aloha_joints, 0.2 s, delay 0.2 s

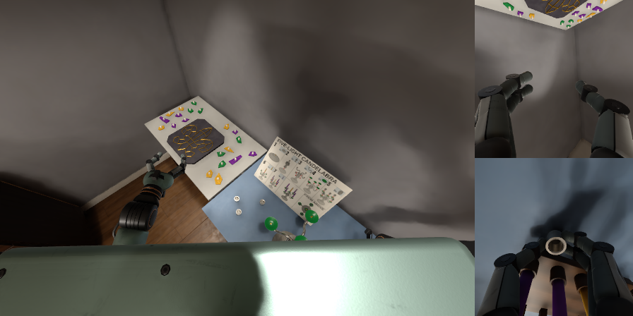R joints -33 43 68 58 -42 91, 145 -558 794, 0 0 -100, -39 -92 0, 20, tips 0 -18 144, 12 19 146, -12 19 146. L joints -36 12 136 0 -25 -90, 450 242 1177, 96 -8 -25, 13 98 17, 68, tips 0 43 146, 12 -41 147, -12 -42 147. Torso joints 935. Base. Camera 120 -3 1683, 54 -1 -84, -2 -100 0
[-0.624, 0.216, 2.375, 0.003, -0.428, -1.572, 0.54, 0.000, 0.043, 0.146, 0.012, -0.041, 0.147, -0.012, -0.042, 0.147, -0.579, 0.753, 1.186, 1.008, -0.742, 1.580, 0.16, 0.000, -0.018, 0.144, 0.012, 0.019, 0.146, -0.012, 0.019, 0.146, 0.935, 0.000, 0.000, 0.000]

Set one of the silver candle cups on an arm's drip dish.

[-0.625, 0.216, 2.375, 0.002, -0.427, -1.571, 0.54, 0.000, 0.044, 0.146, 0.012, -0.041, 0.147, -0.012, -0.042, 0.147, -0.631, 0.802, 1.255, 1.028, -0.743, 1.598, 0.04, 0.000, 0.003, 0.135, 0.012, 0.002, 0.140, -0.012, 0.001, 0.139, 0.935, 0.000, 0.000, 0.000]
